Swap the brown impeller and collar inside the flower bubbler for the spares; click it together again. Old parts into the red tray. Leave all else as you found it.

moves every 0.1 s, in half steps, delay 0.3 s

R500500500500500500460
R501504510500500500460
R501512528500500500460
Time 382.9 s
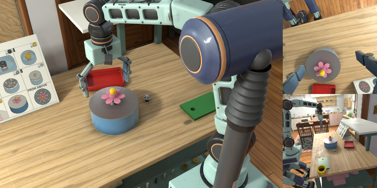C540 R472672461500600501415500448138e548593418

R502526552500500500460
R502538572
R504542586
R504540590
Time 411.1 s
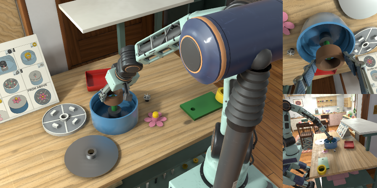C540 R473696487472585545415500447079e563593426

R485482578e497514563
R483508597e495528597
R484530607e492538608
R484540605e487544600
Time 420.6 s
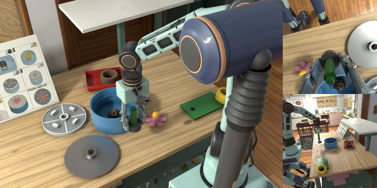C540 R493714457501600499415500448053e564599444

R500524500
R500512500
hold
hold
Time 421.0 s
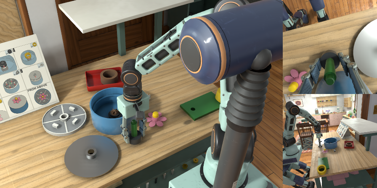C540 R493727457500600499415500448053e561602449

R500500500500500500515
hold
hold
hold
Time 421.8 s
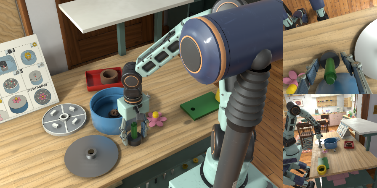C540 R493726457500600499415500448068e560602449

R500420502e531478454
R500410500e533480452
R498410502e527484457
R491430513
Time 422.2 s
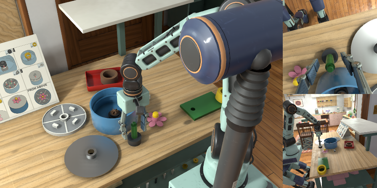C540 R493714458500600500415500448068e565598441

R481452528
R466474552
R454490574
R445502585e462542589
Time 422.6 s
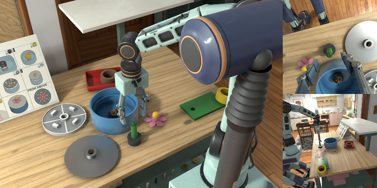C540 R491699461500600500415500448068e569596436

R444508587e460548587
R449516580e458548573
R456520569
R469524548
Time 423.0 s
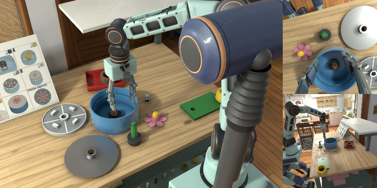C540 R480698478500600499415500448068e560605454

R483524526
R493514511
hold
hold
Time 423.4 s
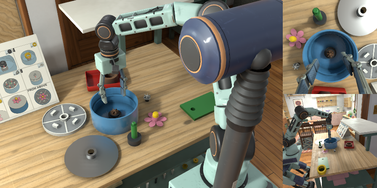C540 R473703489501600499415500448068e553612463

hold
hold
R500514500500500500477
R500530500
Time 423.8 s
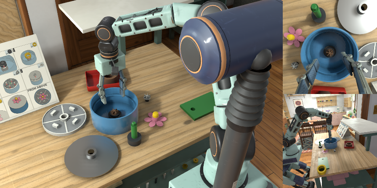C540 R473703489500600500415500448068e553612463

R500548500
R502558500
R500554500e494518521
R500542498e496516517
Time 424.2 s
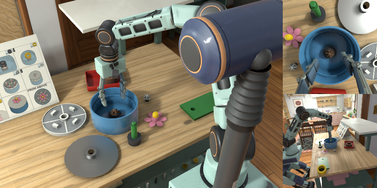C540 R473709490500600500415500448068e552614465

R500532498e497512510
R500522500
R500512500
R500504500
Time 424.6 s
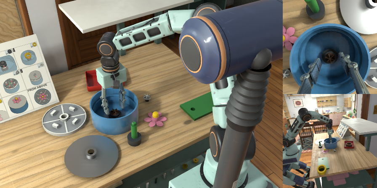C540 R473719489500600500415500448045e551617469

hold
hold
R500500500500500500460
R500500500500500500460
R500500500500500500460
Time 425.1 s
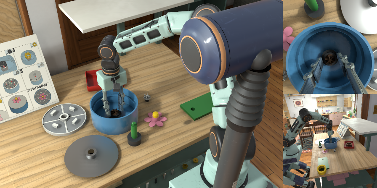C540 R473721489500600500415500448045e551618469

R500500500500500500462
hold
hold
R500490500
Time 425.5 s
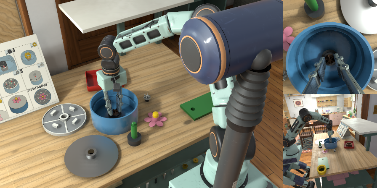C540 R473721489500600500415500448026e551618469

R500474500
R500450500
R500426502
R498410502e513476476
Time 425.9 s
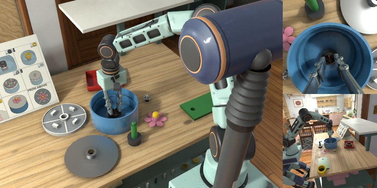C540 R473717489500600499415500448026e551617468

R496404504502500500500e511478477
R487422526508504503500
R470448554517512510500
R460480575524516513500
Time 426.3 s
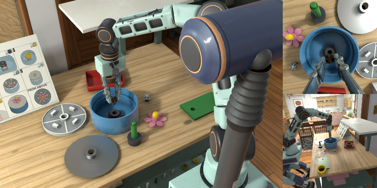C540 R472697491499600502414500448026e554611462

R455502586530518515500
R454518590532518514500e475510507
R452528592534518514500e469516512
R454536590534518512500e461518509
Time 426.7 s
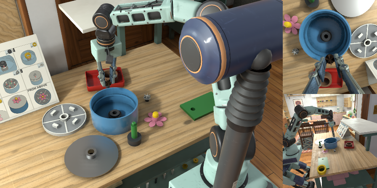C540 R465693505492598517409500458026e550610460

R454542588534518512500e453522509
R455550586529514511500e449532516
R459558579519508506500e451546528
R468558558508504503500e461548529
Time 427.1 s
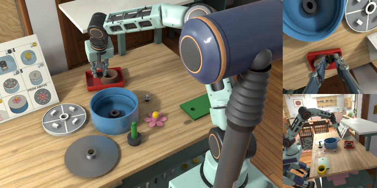C540 R455700525488590541404501471026e541615464

R482550532e478534521
R493532513
R498514504
hold
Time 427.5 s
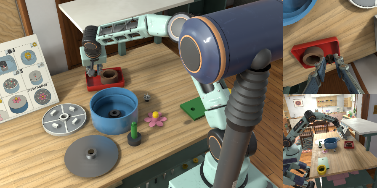C540 R448712537488587549403500475026e533625469

hold
hold
R502516500502500500500
R502530500
R500536498
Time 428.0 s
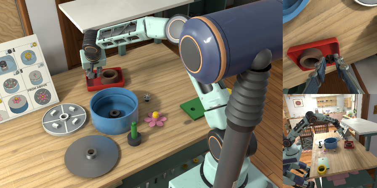C540 R448713538487586549403500475026e532625470

R500534498
R500528500
R500520502
R500510500
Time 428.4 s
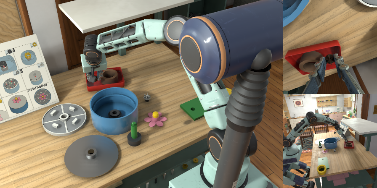C540 R448720538487586550403500475026e531627470

hold
hold
hold
R500502500500500500515
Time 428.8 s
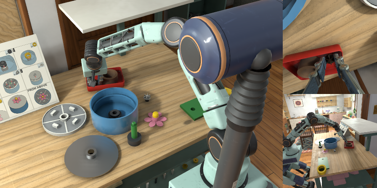C540 R448723538487586550403500475026e530628471

R500502500500500500510
hold
hold
R500488500
R500472500
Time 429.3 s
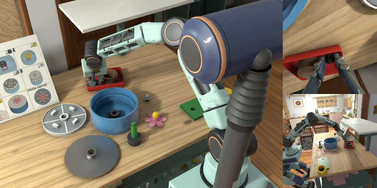C540 R448723538487586550403500475036e530628471

R508452497e519482494
R517438494
R541438485
R571450474
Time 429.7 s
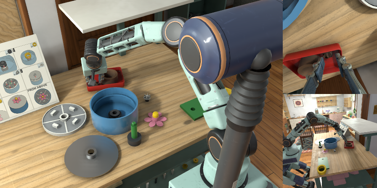C540 R448719538487586550403500475036e532626470

R591464467496498500500
R595474467492496499500
R587484468483492494500e574468479
R583490468473486491500e572488500
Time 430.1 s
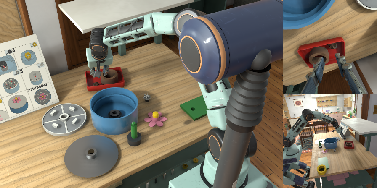C540 R463706532486586550403500474036e545613462

R583496468466482488500e570500510
R579500467466482488500e560508515
R579506467468482486500e552514518
R581512469468482486500
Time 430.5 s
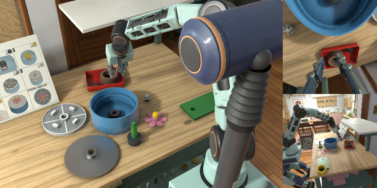C540 R480704526487592537406500467036e561608459

R577526471468482486500
R571544474472484485500
R550550482481488488500
R523548489489494493500
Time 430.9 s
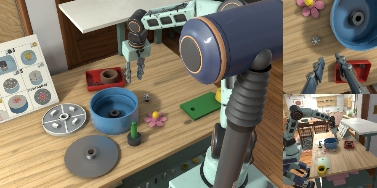C540 R497706519494599513411500454036e571611463

R506534497
R500514500
hold
hold
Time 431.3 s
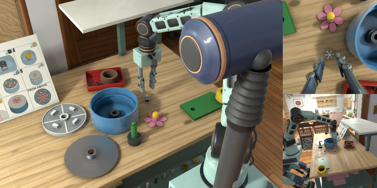C540 R506716515500600500415500447036e572615468

hold
R502518500500500500509
R502534500
R500536500
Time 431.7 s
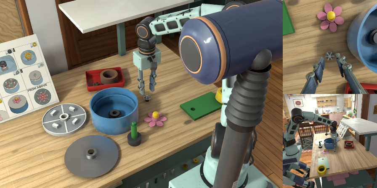C540 R506717515500600501415500448036e572615468

R500528498e502512514
hold
R500506500
R500500500
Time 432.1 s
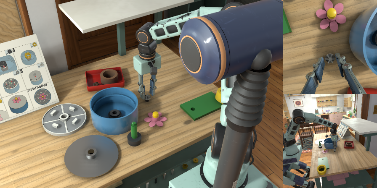C540 R506724515500600500415500447036e572618470

hold
hold
hold
R500500500500500500460
R500500500500500500460
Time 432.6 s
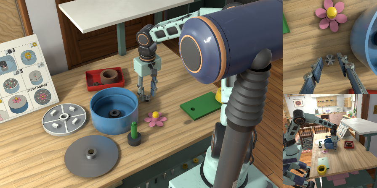C540 R506724515500600500415500448045e572618471

R500500500500500500460
R500500500500500500468
hold
hold
R500492500
